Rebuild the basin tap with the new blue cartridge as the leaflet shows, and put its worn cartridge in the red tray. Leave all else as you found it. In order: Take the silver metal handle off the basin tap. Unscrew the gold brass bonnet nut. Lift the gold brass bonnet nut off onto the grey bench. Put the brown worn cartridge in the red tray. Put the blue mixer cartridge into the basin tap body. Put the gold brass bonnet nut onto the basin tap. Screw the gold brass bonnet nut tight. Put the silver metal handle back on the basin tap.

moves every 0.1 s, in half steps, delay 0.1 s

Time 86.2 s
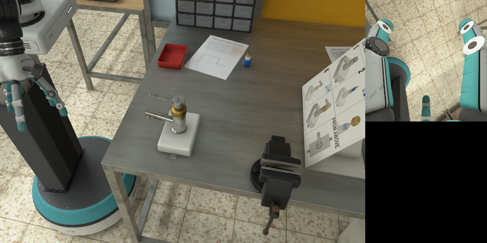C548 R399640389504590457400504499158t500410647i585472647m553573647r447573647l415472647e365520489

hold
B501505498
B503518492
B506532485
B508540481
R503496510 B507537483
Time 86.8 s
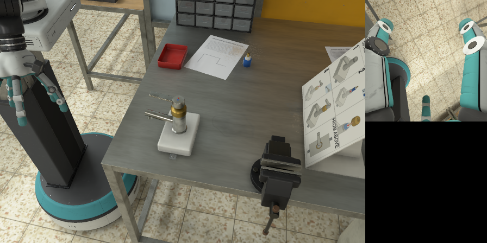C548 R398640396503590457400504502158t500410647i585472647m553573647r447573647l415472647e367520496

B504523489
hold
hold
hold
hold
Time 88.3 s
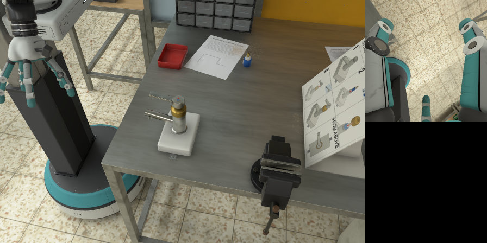C548 R401640411500590457400504508158t500410647i585472647m553573647r447573647l415472647e375520512

B520544484
B516535487
B509521492
hold
hold
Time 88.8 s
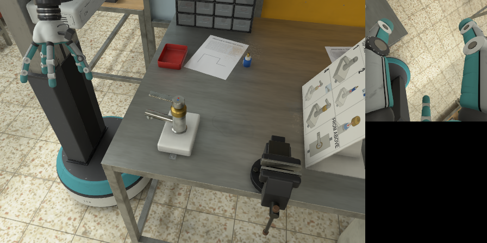C548 R409640426498590456401504512158t500410647i585472647m553573647r447573647l415472647e387520529

hold
hold
hold
hold
hold
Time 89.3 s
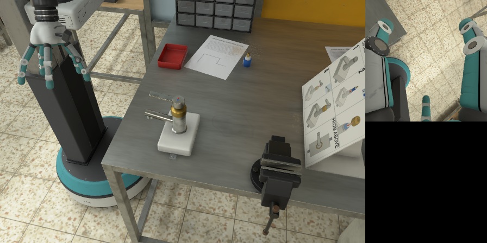C548 R408640425498590457401504512158t500410647i585472647m553573647r447573647l415472647e387520529

hold
R513500497500492500500t500501500i499500500m499499500r501499500l501500500
R529500498500484503500t500504500i496501500m497496500r503496500l504501500
R545498496498476504500t500508500i493502500m496494500r504494500l507503500
R555498496496470505500t500510500i491503500m494492500r506492500l509503500
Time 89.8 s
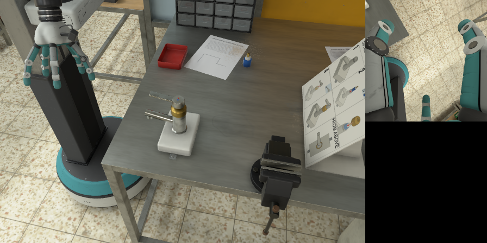C548 R412640425500590456400502504157t500413647i583473647m551570647r449570647l417473647e388521528

R559500498498466507500t500510500i490504500m494492500r506492500l510503500
R560502499499464506500t500508500i490504500m494491500r506491500l510503500
R560500499499466506500t500506500i490503500m494491500r506491500l510503500
R558500501498466507500t500505500i490503500m494491500r506491500l510503500
R558502501498466507500t500506500i490503500m493491500r507491500l510503500
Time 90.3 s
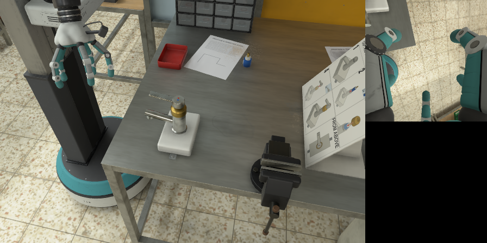C548 R429640424509589456404496473128t500426647i568478647m542557647r458557647l432478647e391521525

R557502502498466507500t500507500i490503500m493491500r507491500l510504500
R555502503498466507500t500508500i490503500m493491500r507491500l510504500
R555502503496466508500t500508500i489504500m493491500r507491500l511504500
R555502506497466510500t500508500i489504500m493491500r507491500l511503500
R555502506499466508500t500508500i489504500m493491500r507491500l511503500
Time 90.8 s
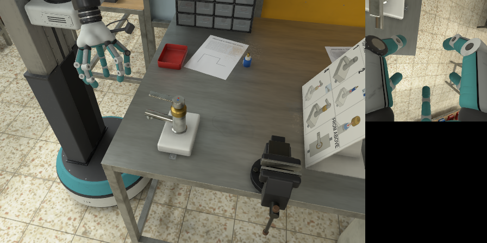C548 R445641425515589458419487443099t500437647i553483647m532544647r468544647l447483647e395522521

R553504507499466508500t500509500i489503500m494491500r506491500l511503500
R550506507497466510500t500509500i495502500m497495500r503495500l505502500
R549506508497466510500t500510500i495502500m497496500r503496500l505502500
R549506508499466508500t500511500
R547506509500466510500t500503499i494502498m496495498r504495498l506502498
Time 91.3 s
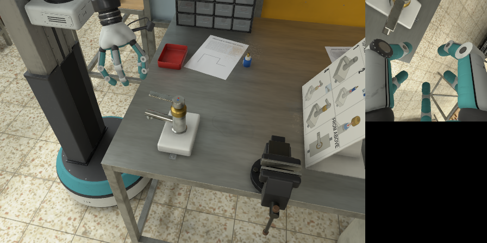C548 R460643426520590462443479421074t500451647i542487647m525535647r475535647l458486647e400524517

R546508510499466511500t500511497i482505495m490486495r510486495l518506495
R546508510499466511500t500503500i499500500m501500500r499500500l501500500
R543510510500466510500t500506499i495501499m498496499r502496499l505502499
R542510508500466510500t500498501i509497502m505507502r495507502l491497502
R540512510501466512500i506498501m503505501r497505501l494498501
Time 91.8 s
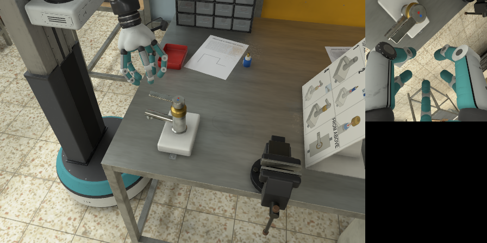C548 R473646429521592468474474407059t500460646i534489645m521529645r479529645l466489645e406527513

R537512512501466512500t500498501
R536514510501466512500
R533514510503466513500
R530514510503466513500
R527514509504466512500
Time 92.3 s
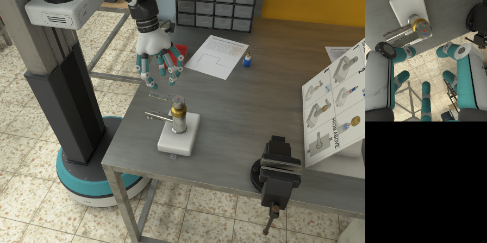C548 R483650432518595476508475404067t500458647i540487646m524534646r476534646l460487646e414531508

R526516508504466512500
R523518507505466514500
R522518509505468514500
R519518508507468512500
R513518507510466513500
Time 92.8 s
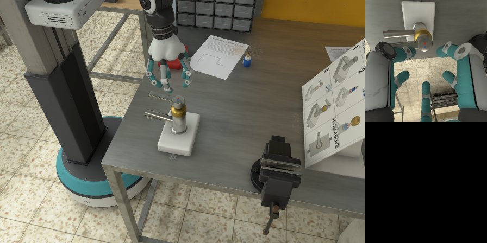C548 R490655434512598486541482411068t500458647i540487646m524534646r476534646l460487646e421537503

R509520506510468513500
R508520504510468513500
R505518504510468513500
R502516503510464513500
R500510503506440508500
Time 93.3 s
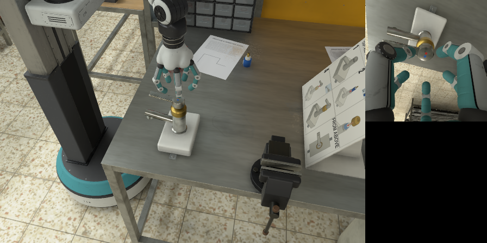C548 R493661435502600498569497427068t500458647i540487646m524534646r476534646l460487646e428544498

R498504501501414502500
R497498502500402500500
R497496502500398500500
R498498501500398500500
R498498501500406500500
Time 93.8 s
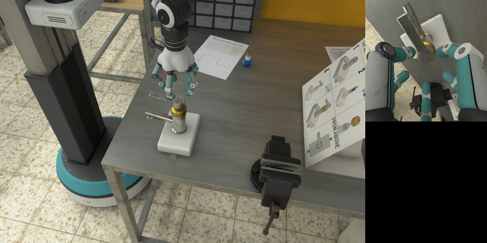C548 R493662436500600500600500503068t500458647i540487646m524534646r476534646l460487646e430547496

R498498501500442500500
R498498501500480500500
hold
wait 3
R496496501
hold
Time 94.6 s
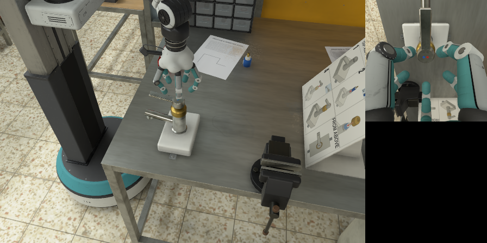C548 R493662436500600500593500538068t500458647i540487646m524534646r476534646l460487646e430547496

R497496502
hold
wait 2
R498512501t500504500i497501500m498498500r502498500l503501500
R500528500t500504499i496502499m497496499r503496499l505501499
R500538500t500513496i483506495m490486495r510486495l517505495
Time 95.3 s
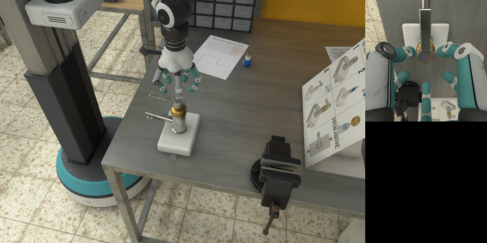C548 R493663436500600500593500538067t500459647i540487646m524534646r476534646l460487646e430547496

R500542500t500501500i499500500m499499500r501499500l501500500
R498542501t500505499i494502499m497495499r503495499l506502499
R497538500t500495502i506498503m504505503r496505503l493498503
R497530500
R498524501
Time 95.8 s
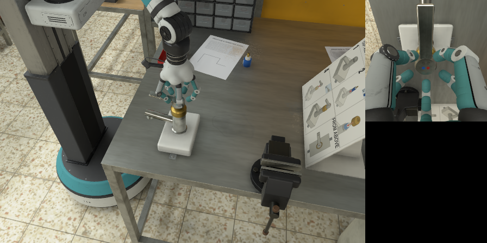C548 R493674435500600500593500538051t500466645i532490645m520527645r480527645l469490645e433552493

hold
R497502502
R497498502
hold
Rt500501500i498501500m499498500r501498500l502501500
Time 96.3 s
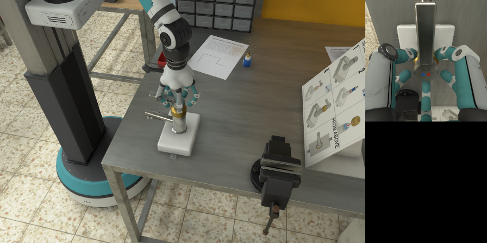C548 R493677435500600500593500538059t500462646i535489647m522530647r478530647l464488647e434554492

R498500501t500505500i494502500m497495500r503495500l505502500
Rt500508500i491503500m495493500r505493500l509503500
R498500501t500510500i495502500l511503500
R498500501t500505500i494502500m496496500r504496500l506502500
R498502501t500505500i495501500m497496500r503496500l505502500
Rt500505498i492502497m495494497r505494497l508503497
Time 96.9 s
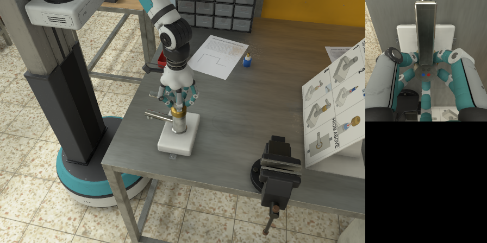C548 R493678435500600500593500538042t500471647i528491647m517524647r483524647l473491647e434554492

Rt500514493i480506489m488483489r512483489l521507488
Rt500522488i470510480m482474481r518475481l531510480
Rt500515492i478507487m487481488r513482488l523507487
Rt500513493i480507489m489483490r511484490l521505489
R498496501t500517491i476508486m486479486r514480487l526507485
R498490501t500520489i472510483m484476483r516477484l529508482
R498482501t500521488i470510481m483475481r517476482l531508480
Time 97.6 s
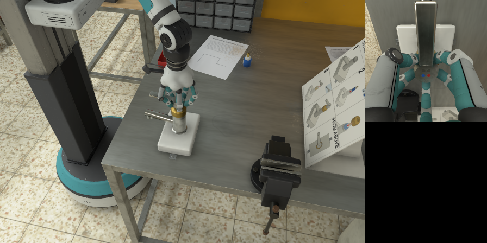C548 R493678435500600500593500538037t500473646i525491646m515522646r485521646l475492646e435554492

R498474501
R498472501
R498474501t500522488i470511480m483474481r517476482l532508480
R497472502500502500500i469511479m482474481r518475481l532509479
R491476514500504500500
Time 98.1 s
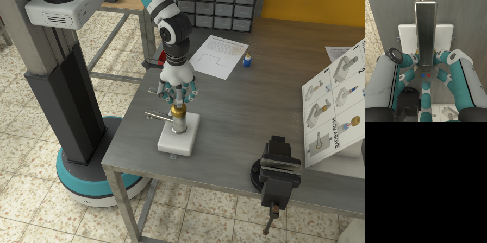C548 R493673435500600500593500538036t500473645i525491646m515521645r485521645l475492646e433552493

R486482531500508500500l532508479
R479488551500514500500
R469496569500518500500
R462508582500522500500
R460518589500524500500
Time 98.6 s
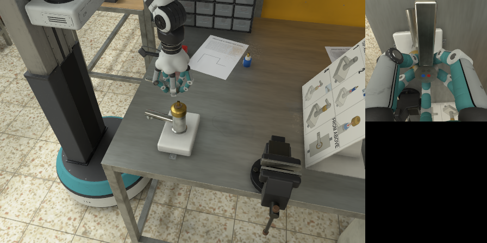C548 R489670446500600500596500528036t500473645i525492646m515521645r485521645l475492646e429544500

R459530592500524500500
R461540588501524502500
R464552581501524502500
R466564571500524500500
R471576560502526499500m483474481r517475482l532507479
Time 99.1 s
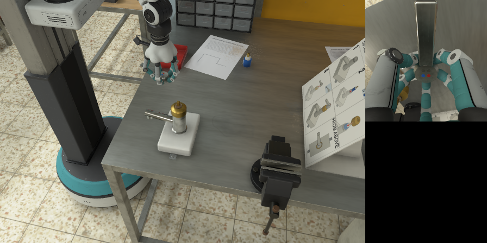C548 R479680469500600500600500505036t500473645i525492646m515521645r485521645l475492646e427538508

R476582548502526499500
R484584532500522500500
R490580520500520500500
R493568510500514500500
R495556504500508500500
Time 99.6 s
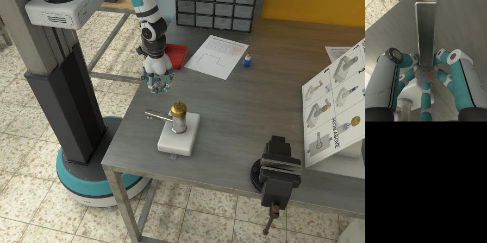C548 R474703481500600500598500482036t500473645i525492646m515521645r485520645l475492646e438547505

R497550500
R497546500
R499538498
R499530498m484473481l533507479
R497516500
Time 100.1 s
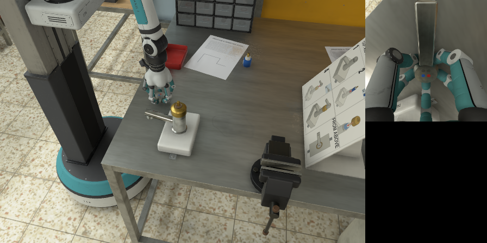C548 R474717481500600500598500479036t500473645i525492646m515521645r485520645l475492646e445558500

hold
R498500501m482474480r519475480l532510479
hold
Rt500517491i475508486m485479486r515480486l525508485
Rt500506497i491503496m495492496r505493496l509503496
Rt500499500i500500501m501500500r499500500l500499500
Ri501500500
Rt500499500m501500500r500500499l500499500
Ri501500500m500500499r500500499l500499500
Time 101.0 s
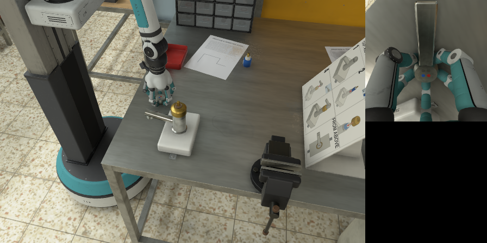C548 R474719481500600500598500479040t500471646i526491646m516523646r484522646l473492646e446560500

Rt500498500i503499500m502502500r499502500l498499500
Rt500493500i508498500m505506500r495507500l492497500
Rt500487500i513496500m508510500r492511501l486495500
Rt500488501i515495501m508510501r494509501l484495500
Rt500490501i514496501m507509501l486495500
